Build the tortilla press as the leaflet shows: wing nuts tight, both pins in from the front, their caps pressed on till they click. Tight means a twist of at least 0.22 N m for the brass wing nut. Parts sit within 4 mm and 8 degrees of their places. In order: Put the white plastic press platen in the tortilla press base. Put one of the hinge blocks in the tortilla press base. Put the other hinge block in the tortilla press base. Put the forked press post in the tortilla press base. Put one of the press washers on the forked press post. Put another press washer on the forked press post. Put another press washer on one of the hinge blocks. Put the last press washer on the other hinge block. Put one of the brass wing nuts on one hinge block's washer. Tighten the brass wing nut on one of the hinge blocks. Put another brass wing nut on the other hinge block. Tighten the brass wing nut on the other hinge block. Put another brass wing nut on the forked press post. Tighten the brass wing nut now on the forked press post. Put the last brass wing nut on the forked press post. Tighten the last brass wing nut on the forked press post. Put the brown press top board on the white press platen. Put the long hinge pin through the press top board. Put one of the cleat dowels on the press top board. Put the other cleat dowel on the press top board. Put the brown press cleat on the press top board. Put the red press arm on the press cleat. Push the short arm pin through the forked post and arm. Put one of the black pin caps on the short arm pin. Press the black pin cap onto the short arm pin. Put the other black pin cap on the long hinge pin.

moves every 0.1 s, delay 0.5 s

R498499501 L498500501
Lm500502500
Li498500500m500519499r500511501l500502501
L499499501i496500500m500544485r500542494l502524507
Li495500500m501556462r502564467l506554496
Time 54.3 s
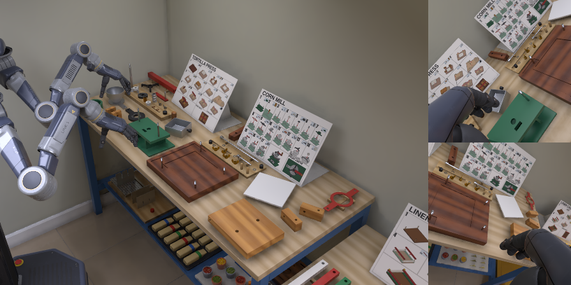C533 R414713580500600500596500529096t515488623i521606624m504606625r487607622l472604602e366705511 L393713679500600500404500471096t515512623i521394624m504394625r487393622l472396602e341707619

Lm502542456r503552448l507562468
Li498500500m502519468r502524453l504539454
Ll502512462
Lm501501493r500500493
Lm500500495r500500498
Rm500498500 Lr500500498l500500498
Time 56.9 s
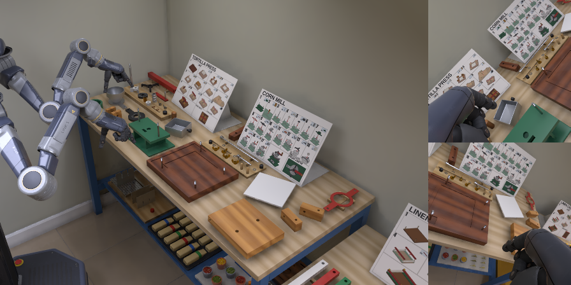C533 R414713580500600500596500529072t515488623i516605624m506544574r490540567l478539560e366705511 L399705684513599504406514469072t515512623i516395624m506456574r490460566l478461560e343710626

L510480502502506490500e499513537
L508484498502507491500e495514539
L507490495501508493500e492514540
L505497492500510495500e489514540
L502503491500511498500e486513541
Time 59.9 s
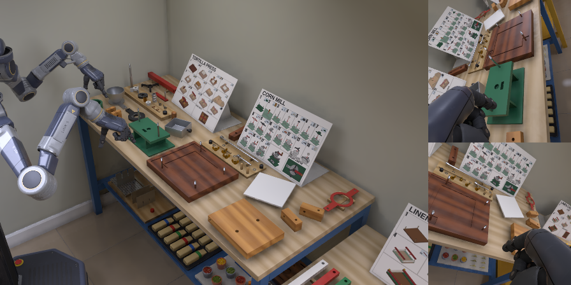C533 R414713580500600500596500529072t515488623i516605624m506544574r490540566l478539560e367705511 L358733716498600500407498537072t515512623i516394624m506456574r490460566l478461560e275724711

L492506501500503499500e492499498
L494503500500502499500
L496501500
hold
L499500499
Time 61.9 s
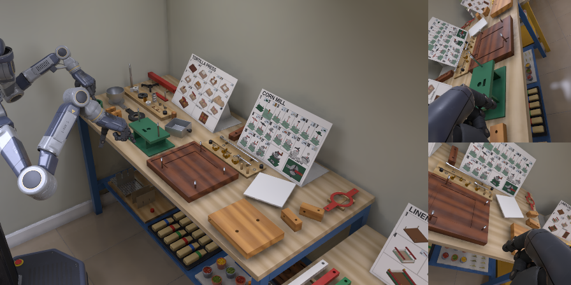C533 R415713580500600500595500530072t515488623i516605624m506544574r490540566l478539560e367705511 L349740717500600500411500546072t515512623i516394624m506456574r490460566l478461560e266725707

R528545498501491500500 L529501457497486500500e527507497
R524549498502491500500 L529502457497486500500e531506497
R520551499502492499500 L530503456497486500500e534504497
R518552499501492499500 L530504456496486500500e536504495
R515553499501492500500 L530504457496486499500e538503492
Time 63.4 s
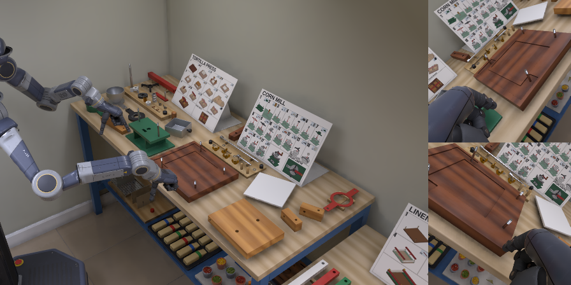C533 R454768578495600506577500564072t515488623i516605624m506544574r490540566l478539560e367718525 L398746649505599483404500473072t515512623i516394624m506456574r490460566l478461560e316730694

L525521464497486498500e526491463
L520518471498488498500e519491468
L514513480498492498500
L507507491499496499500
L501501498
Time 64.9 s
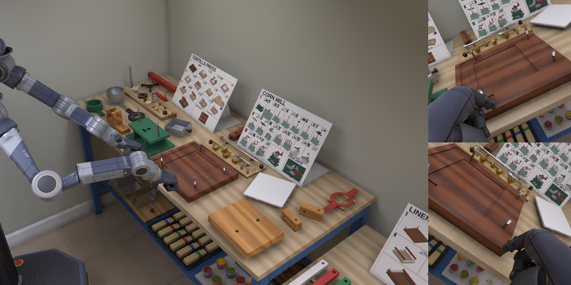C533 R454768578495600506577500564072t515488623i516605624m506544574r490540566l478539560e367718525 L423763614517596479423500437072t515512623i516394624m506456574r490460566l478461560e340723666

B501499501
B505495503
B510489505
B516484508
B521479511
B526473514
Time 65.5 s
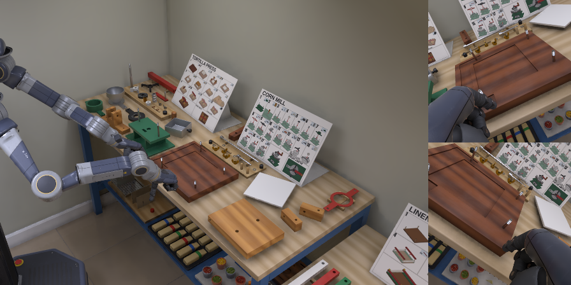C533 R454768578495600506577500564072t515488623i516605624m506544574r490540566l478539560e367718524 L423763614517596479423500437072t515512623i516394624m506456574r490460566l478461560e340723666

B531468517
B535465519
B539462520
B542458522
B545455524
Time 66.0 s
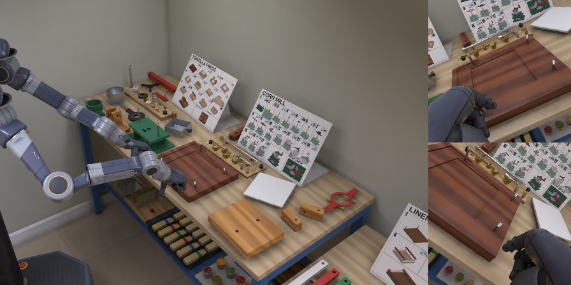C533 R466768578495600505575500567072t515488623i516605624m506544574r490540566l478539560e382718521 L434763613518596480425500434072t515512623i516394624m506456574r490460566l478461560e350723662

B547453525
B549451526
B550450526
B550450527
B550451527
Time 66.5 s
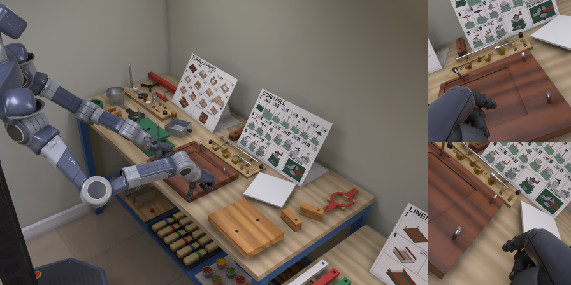C533 R495768579495600505569500572072t515488623i516605624m506544574r490540566l478539560e415718516 L460763611519596481431500428072t515512623i516394624m506456574r490460566l478461560e372723653

B549451526
B548452525
B546454524
B543457523
B540460521
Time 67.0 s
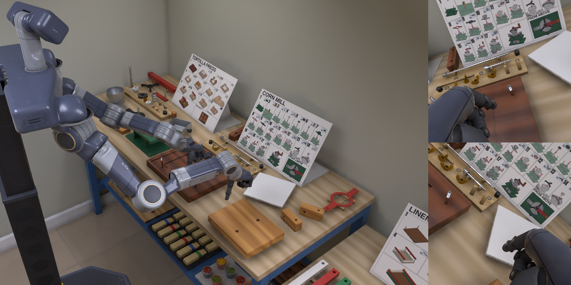C533 R531768584494600505561500579072t515488623i516605624m506544574r490540566l478539560e457718513 L493763612521596483438500421072t515512623i516394624m506456574r490460566l478461560e401723645

B536464520
B532468518
B528472515
B523476512
B518482509
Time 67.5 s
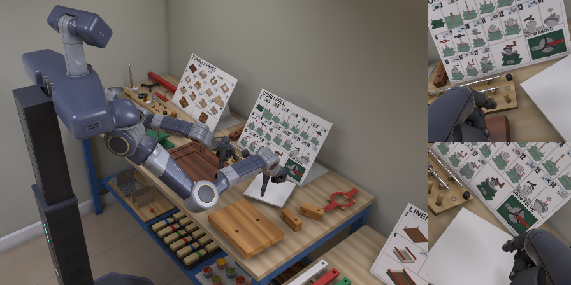C533 R563768591494600504554500584072t515488623i516605624m506544574r490540566l478539560e496718513 L522763615522596485445500416072t515512623i516394624m506456574r490460566l478461560e427723641

B513487507
B507493504
hold
hold
hold
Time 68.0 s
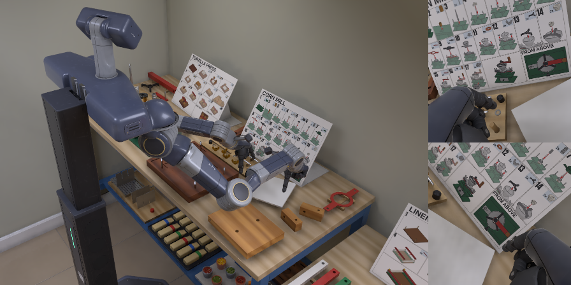C533 R581768596493600504549500587072t515488623i516605624m506544574r490540566l478539560e518719515 L539763619523596487450500413072t515512623i516394624m506456574r490460566l478461560e443723639

hold
hold
hold
hold
hold
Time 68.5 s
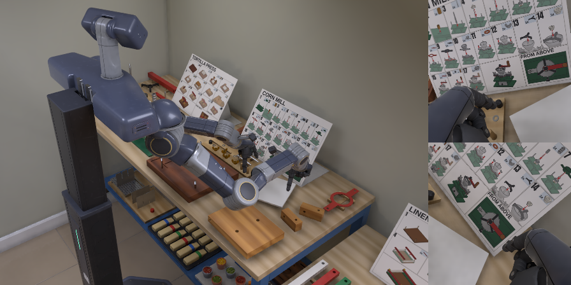C533 R582768597494600504549500587072t515488623i516605624m506544574r490540566l478539560e521719516 L540762620523596487451500413072t515512623i516394624m506456574r490460566l478461560e445723639

hold
hold
R498511497 L498509499
R498523494 L498520498
R498530493 L497531496500499499500
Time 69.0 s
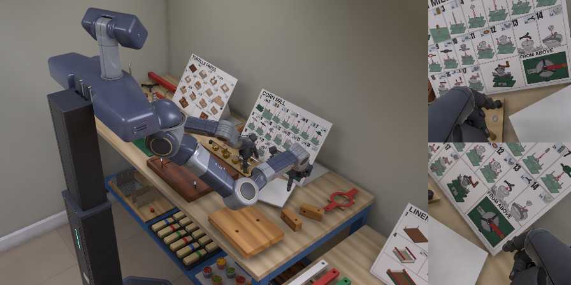C533 R583768597494600504549500587072t515488623i516605624m506544574r490540566l478539560e521718516 L541763620523596487451500413072t515512623i516394624m506456574r490460566l478461560e445723639

R498530495 L497536496
R497527498 L497533497
R498521499 L498527499
R499511500 L498522500
L498517500
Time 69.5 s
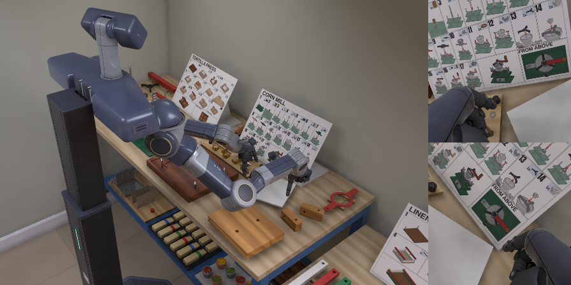C533 R583776595494600504549500587072t515488623i516605624m506544574r490540566l478539560e518721517 L540771619524596487451500413072t515512623i516394624m506456574r490460566l478461560e444726637

R497498501 L500509499
R495498502 L502502498e507495499
R494499502 L503498498
R493499502 L504498498
R492499503 L504499497
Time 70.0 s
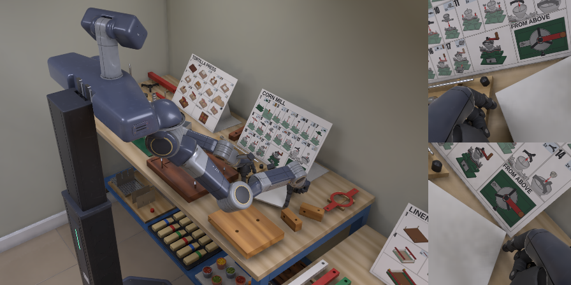C533 R582786595494600504549500587072t515488623i516605624m506544574r490540566l478539560e517724519 L540785618524596487451500413072t515512623i516394624m506456574r490460566l478461560e442728633

R492499504500499500500 L505498496
R493500504t504500500 Lt504499500
R493500504t506500500 L503498497499500499500t506499501
Ri505500501 Lt508499501i505500500
Rt508499501i506500501 Lt510499501
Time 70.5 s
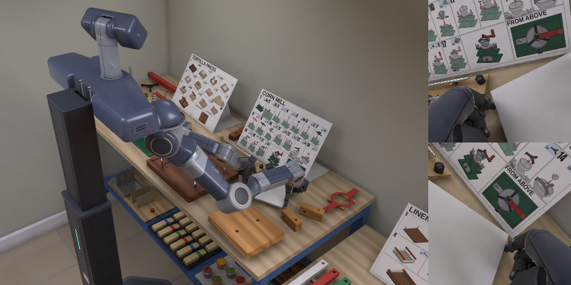C533 R581786595494600504549500587072t512488623i513606623m506544574r490540566l478539560e516725518 L542786617524596487452500412072t512513623i513395624m506456574r490460566l478461560e445727632

Rt509499501 Lt511499501i506499500
Rt510499501i507500501 Lt512498501i506499501
Ri507500501 L502498497t513498501i507499501
Rt511499500i508500501 Li507500501
Lt513498501
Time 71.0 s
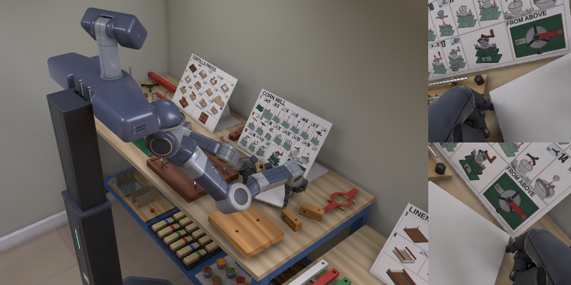C533 R580786596495600503549500587072t511488623i512606623m506544574r490540566l478539560e515725518 L542786617524596487453500412072t509513622i512395623m506456574r490460566l478461560e445726632

R492499505t511500500 L502496497t513498501
R486490507500500501500i507499501e500499495 L498487500500502499500t514498501i506500500
R478480509500501501500t512499500i507499501 L491477504500503499500t514498501
R467475512500502501500 L482471508499504498500t515497501i506499500
R458475516500503501500 L473471513499505498500
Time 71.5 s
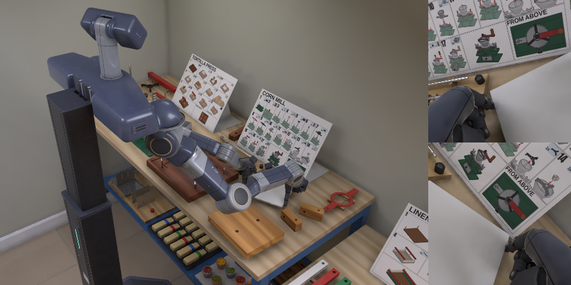C533 R581786595495600503549500587072t513488623i514606623m506544574r490540566l478539560e516725518 L542786617523596487452500412072t512513622i514395624m506456574r490460566l478461560e445726632

R453476519501504501500t513500500 L470473516499506498500t514496501i506497499
R452479519501504501500 L469476516499506499500t513495501e467510517
R451482519500504501500i507500501 L468479516499506499500i506496499e466509514
R451484520500504502500 L467481516499506499500t510495501e464510509
R450485521501504502500t511500500 L467483517499506499500t508495501e463510503
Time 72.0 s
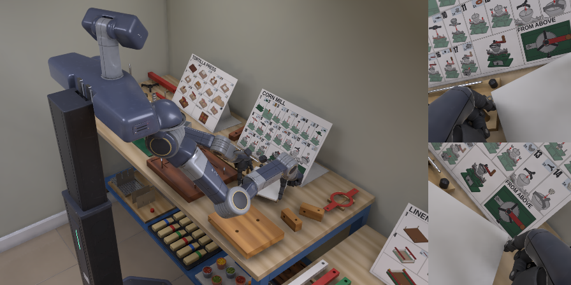C533 R571776598495600503553500585072t514488623i515606624m506544574r490540566l478539560e513727513 L533777622523596486449500414072t513514622i515397624m506456574r490460566l478461560e435731640

R448487521501504501500 L466485517500506499500t505495501e462510499
R448489521501504501500t509500500 L464488516500507499500t509496501
R448491521500504501500 L464489515499507499500t509497501i506498500
R448492520500504501500t507501500e495506516 L464491515499507500500t509498501e463508486
R448493520501503501500e496504517 L464493515500507500500e465506484
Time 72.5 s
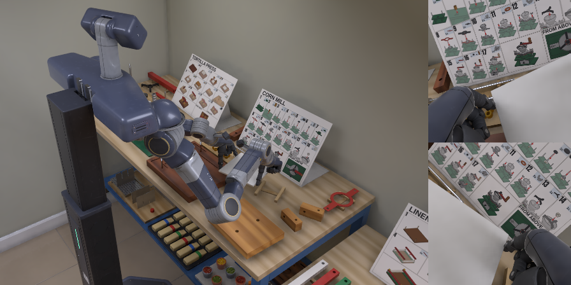C533 R550767606495600504562500579072t515488623i516605624m506544574r490540566l478539560e506732513 L515767634522596484440500420071t511512622i515394624m506456574r490460566l478461560e414737645

R448495520501503501500t506501500i506501500 L465494515500507499500i506500501e466505480
R448496520500503502500t505501500 L465494515499507499500i506501501e468503482
R448497520500503502500t504501500 L464495515499507499500e468498489
R448497520500503501500t503501500i506500500 L464496515499507499500i506501501e465492498
R448498520500503501500t505501500 L465497515500507499500i506502501
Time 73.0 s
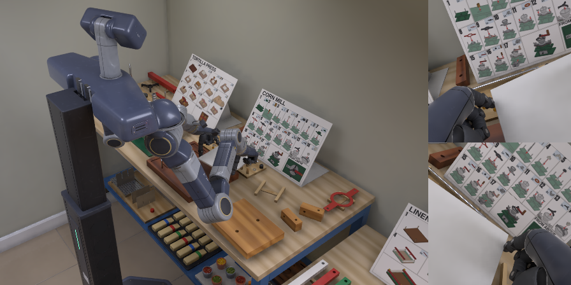C533 R527762615496600504569499572072t515488623i516605624m506544574r490540566l478539560e501737520 L494762646520596482433500426071t510510622i515392623m506456574r490460566l478461560e392742638

R450499519501503501500t503501501 L466498514500507499500
R457499516501502501500t505501501 L472498510499507499500i506502501
R466499512500501501500t506501501i506501500 L480498505499506499500e475484509
R479499507 L491498499e485489509
R489499504
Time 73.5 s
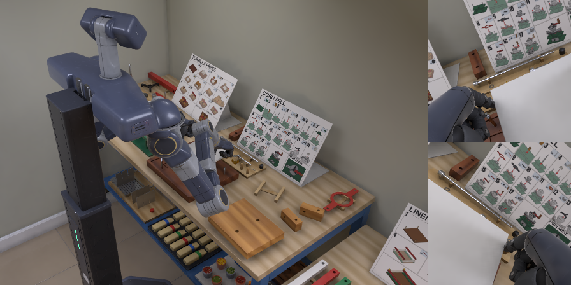C533 R503760625497600505576500564071t513488622i515605624m506544574r490540566l478539560e499738533 L473761658518596481426500432071t510511622i515393623m506456574r490460566l478461560e373740633

Rt507501500
hold
Li506502502
R494499502t507502500i507502500 B497497499
Rt506502500 Li507503501 B493494498
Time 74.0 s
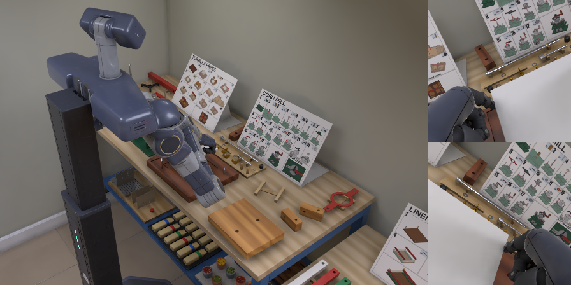C533 R490761629497600505580500560071t512488622i515605624m506544574r490540566l478539560e498738542 L462761664517596479423500436071t511511622i515394623m506456574r490460566l478461560e361734636

Rt507503501 B492493498
hold
Lt505497501
Rt507502501 Lt507497501
Rt505502501i507499501
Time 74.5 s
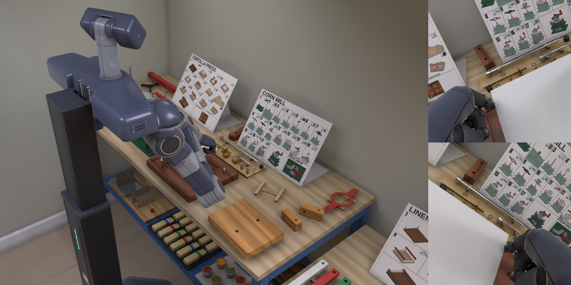C533 R490761628497600504580500560071t512489622i515606623m506544574r490540566l478539560e497738540 L463761663517596479423500437071t511511622i515395624m506456574r490460566l478461560e361733635

Rt507502501
Rt507502500 Li507500500
Ri507498501
hold
Ri507498501 Li507499500
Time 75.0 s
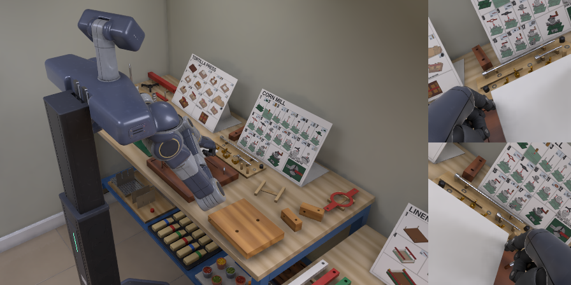C533 R490761626496600504580500560070t511490623i515607623m506544574r490540566l478539560e497738538 L463761661517596480423500436071t512512622i515396624m506456574r490460566l478461560e361734633

hold
hold
hold
Li508498500
Ri508500500
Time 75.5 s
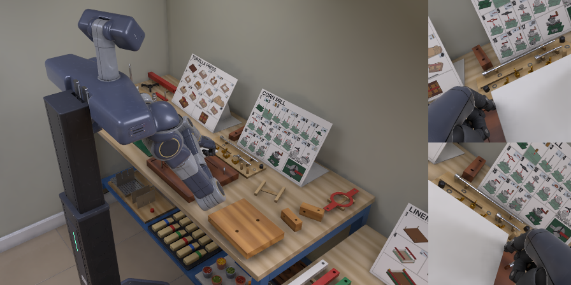C533 R490761626496600505580500560071t511489621i515605624m506544574r490540566l478539560e497738538 L462761661517596480423500436071t512512622i515396624m506456574r490460566l478461560e361734633

Li508498500
hold
Rt507503501 Li508499500
Ri508501500
R494500502 L504499491
R494507501i508502499 L504506490e497497503
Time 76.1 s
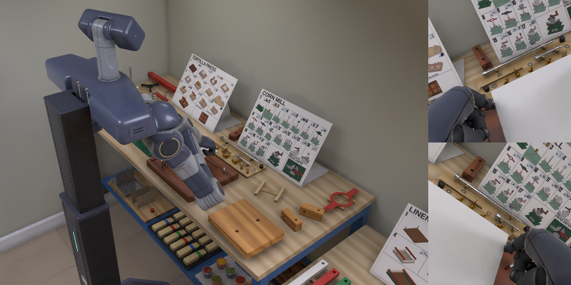C533 R490761626497600505580500560070t512489622i515605624m506544574r490540566l478539560e497738538 L462761661517596479423500437071t511511622i515394624m506456574r490460566l478461560e361734633

R494516499 L504516488e493492507
R494525499i508503499 L505525488e491488511
R494530500i508503499 L504529489e492486515
R494527501t507502501i508503499 L504526490e495488516
R495520502i508504499 L505519491e498491514
R495511502 L505509491e501494509
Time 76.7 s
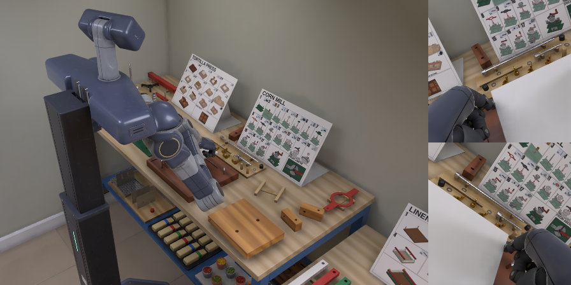C533 R490764625497600504580500560070t512489622i515605624m506544574r490540566l478539560e496739536 L462765660517596480423500437071t511511622i515395624m506456574r490460566l478461560e359732635

Ri508504499 L504502491
Ri508503499
hold
Ri507502499
hold
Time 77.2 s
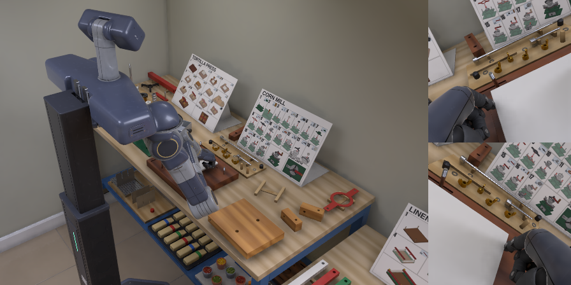C533 R490777625497600504580500560070t512490622i515607623m506544574r490540566l478539560e491742531 L462777660517596480423500437071t512511622i515395624m506456574r490460566l478461560e355726641

hold
hold
Li507499500
hold
Ri506503499
hold
hold
hold
hold
Ri506504498
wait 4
Li507498499
hold
hold
R494502503501496501500 L502501490499500499500i507497499
R494505504502494501500i505504498 L500504489499498499500e499501498
R495507503i505504498 L502505489i507497499e499498503
R495506502501497500500i505503498 L504505490i507497499e501497506
R494503502 Li507497499
Ri506503499 Li507497499
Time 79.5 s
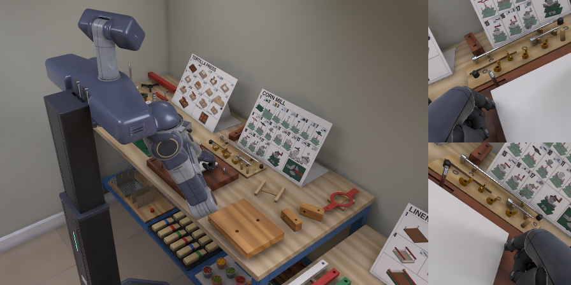C533 R490777625496600504580500561070t512491622i516607623m506544574r490540566l478539560e491742531 L462777660517596480423500436071t512511622i515394624m506456574r490460566l478461560e355726640

Li507497499
hold
L504498492
R496499501 L503498493i507496499e501497506
R497499499 L502498495e500493510
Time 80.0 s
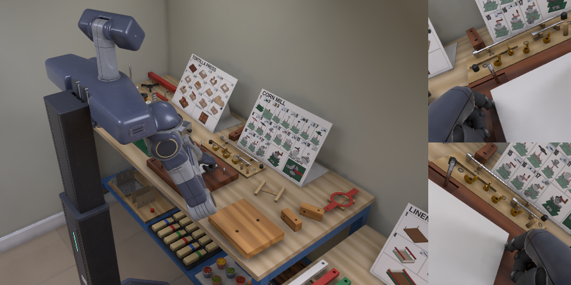C533 R490780625497600504578500563070t512491622i515607623m506544574r490540566l478539560e490742529 L461781659517596480425500434071t512510622i515393623m506456574r490460566l478461560e354725641

R498498498 L501498496e500492511
R498498498t501502500i506504498 L501498497e499492510
R499499498t505501500i505504498 L501498498i504499499e500494507
R499499497t503501500 L500498498e499496504
R500498497t504500500 L499498499t502499500i503500499
R500497497 L499497499t499499500
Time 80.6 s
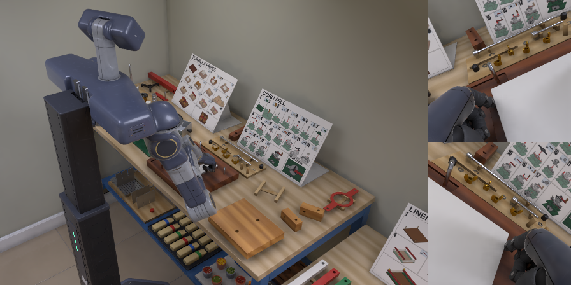C533 R491780624496600505577500563070t514491622i516607623m506544574r490540566l478539560e490743528 L461781659517596480425500434071t514509623i518391623m506456574r490460566l478461560e354722644

R501493497t500500501 L499493500t502499500
R501488497t497500500i500504498 L499487500t500503501
R501479497t497497501i499504498 L499479500t500504500i500495497
R501475497t497497500i496501499 L498475500i495497498
R501483498t500497500i496499500 L499483500t498502499i494499499
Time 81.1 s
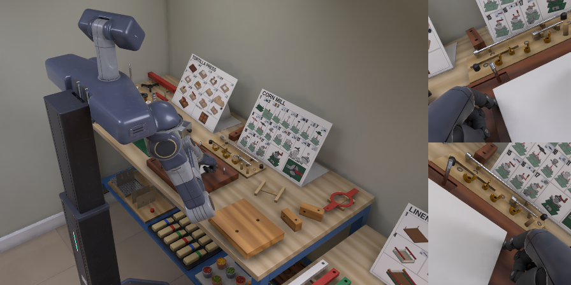C533 R491780623496600505577500564069t518492622i520607623m506544574r490540566l478539560e489743527 L460780660518596479424500435068t516509623i520395624m506456574r490460566l478461560e353720646

R500494499 L499494499t499501500
Rt501499500
Rt500499500
L500499499
hold
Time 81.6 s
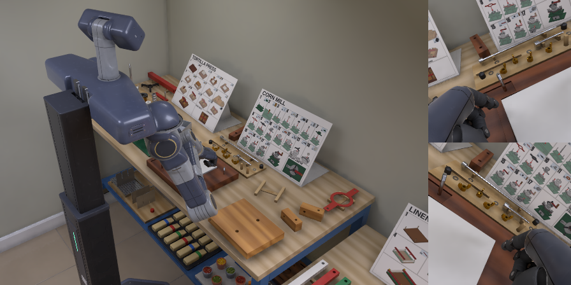C533 R491771622496600505576500564070t514489623i517605624m506544574r490540566l478539560e491742528 L459771660518596479424500435071t516512623i517396624m506456574r490460566l478461560e351716648

R501500498
R501500497
hold
hold
hold
R498488499500497500500
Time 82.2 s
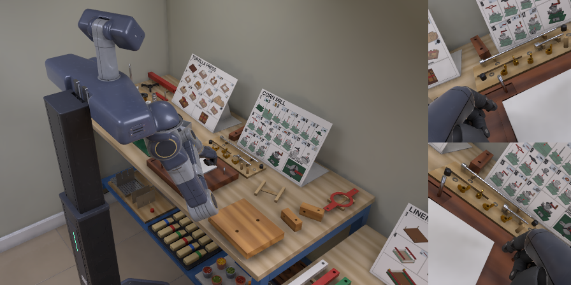C533 R492771622496600505576500565071t515488623i516604624m506544574r490540566l478539560e491742528 L459771660518596479424500435071t515513623i515397625m506456574r490460566l478461560e351716648

R495478499499494500500e514494508
R491483500499489499500e514494505
R488493500499484498500
R486498500499482498500
R486499499499482498500
R486500499499482498500
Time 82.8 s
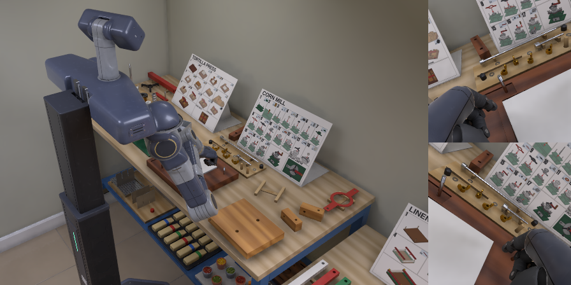C533 R491767622496600505574500567071t515488623i516604624m506544574r490540566l478539560e494741529 L459771660518596479424500435071t515513623i515397625m506456574r490460566l478461560e351716648

R486500500499482498500
R485500500499482498500e511493500
R485500500499482498500
R486500500500482498500
R486501499500482498500
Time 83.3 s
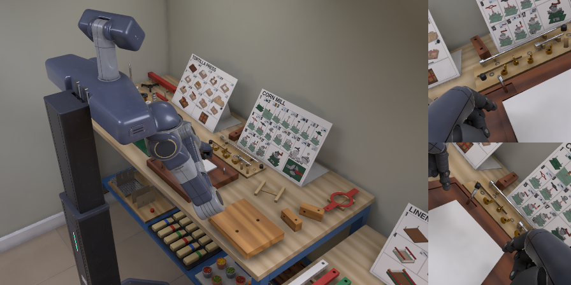C533 R484764622498600502551500586071t515488623i516604624m506544574r490540566l478539560e497739528 L459771660518596479424500435071t515513623i515397625m506456574r490460566l478461560e351716648

R486501499500482498500
R486501499500482498500
R486501499500482498500
R485501499500482498500
R486502499500482498500e513490506
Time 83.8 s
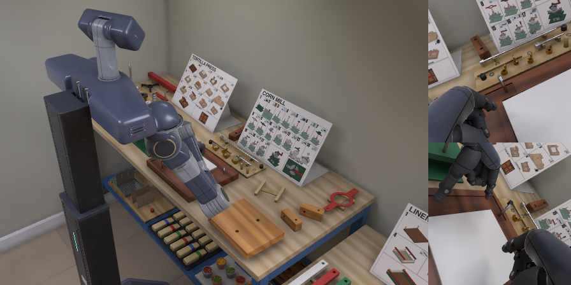C533 R477765623503600500519499598071t515488623i516604624m506544574r490540566l478539560e502736528 L459771660518596479424500435071t515513623i515397625m506456574r490460566l478461560e351716648

R486502499501482498500e513489507
R486502499501482498500
R486503499501482498500
R486504499501482498500
R487505499501482498500
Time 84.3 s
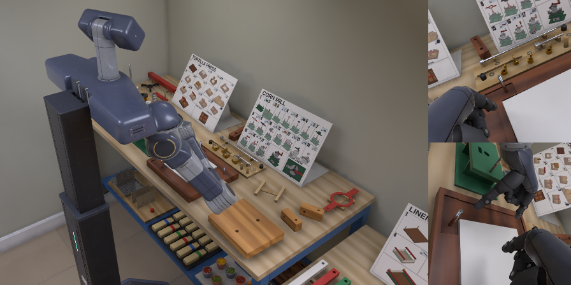C533 R469766623507600501484500599071t515488623i516604624m506544574r490540566l478539560e508732530 L459771660518596479424500435071t515513623i515397625m506456574r490460566l478461560e351716648

R488513499501484498500
R489522499501486499500
R493526499501491500500
R498525499
R500515498
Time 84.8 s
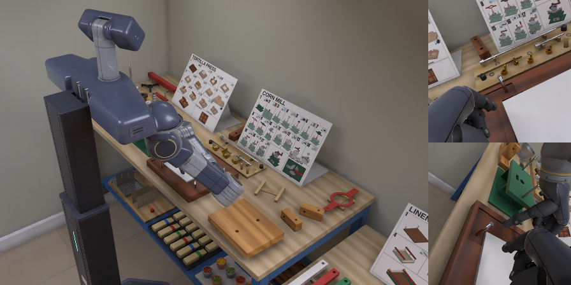C533 R462768623510599505452500588071t515488623i516604624m506544574r490540566l478539560e513726535 L459771660518596479424500435071t515513623i515397625m506456574r490460566l478461560e351716648

R500505498
hold
hold
R501499500
R503500502
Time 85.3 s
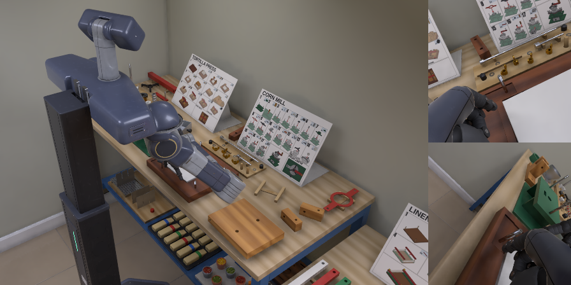C533 R458780624511599508437500578071t515488623i516604624m506544574r490540566l478539560e512728535 L459771660518596479424500435071t515513623i515397625m506456574r490460566l478461560e351716648

R504500502e504496503
R504500502e504496503
R504500502e502497502
R504499502i499502499e501498502
R502499501e501498501
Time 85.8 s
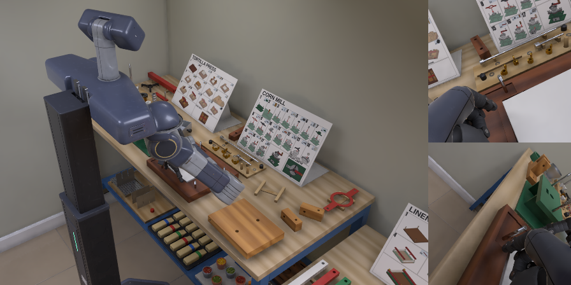C533 R459780624510599508437500578071t515488623i516604624m506544574r490540566l478539560e512727535 L459771660518596479424500435071t515513623i515397625m506456574r490460566l478461560e351716648

hold
R498498497i500502499
R496496496
R496490496
R498484497
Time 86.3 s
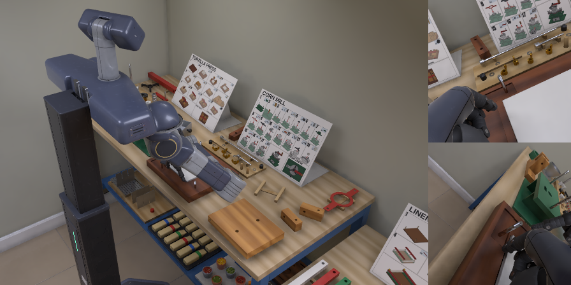C533 R461780626510599508438500578071t515488623i515604624m506544574r490540566l478539560e514726536 L459771660518596479424500435071t515513623i515397625m506456574r490460566l478461560e351716648

R499479498
R499478498
R500486498
R500495499
hold
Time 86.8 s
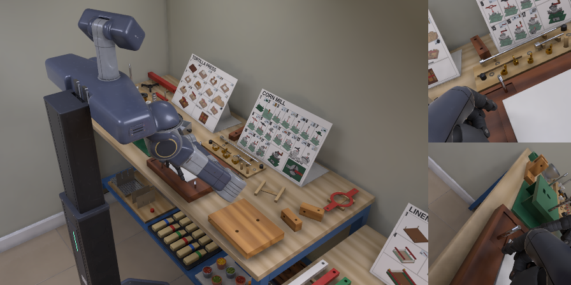C533 R460776625510599509438500578070t515488623i515601625m506544574r490540566l478539560e514725536 L459771660518596479424500435071t515513623i515397625m506456574r490460566l478461560e351716648

hold
hold
Ri501504499m500500504
Ri504505499m499505523
Ri507504499m499528544
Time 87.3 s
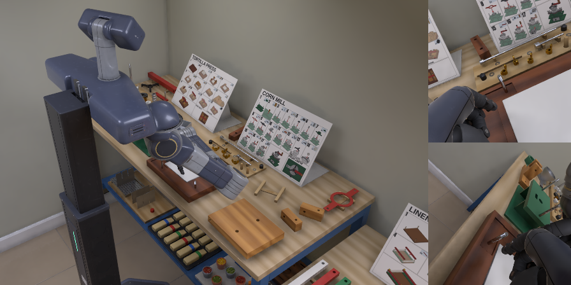C533 R460770625510599508438500578070t515488623i515601625m506544574r490540566l478539560e515724537 L459771660518596479424500435071t515513623i515397625m506456574r490460566l478461560e351716648

Ri507502500m500552544
Ri502501500m501552527
Ri502502499m501538508
Rm501518501
hold
R502499497500501500500t500504501i501493501m500495499
R512496491500505500500t500511501i500484501m500489499
